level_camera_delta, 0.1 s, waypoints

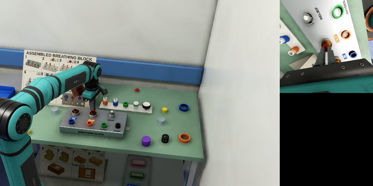R -196 945 1208, 0 100 0, -35 0 -94, 9. Base. Camera 1845, 3 57 82, 100 -5 0

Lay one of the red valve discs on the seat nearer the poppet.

R499513500500501501499 B500500500
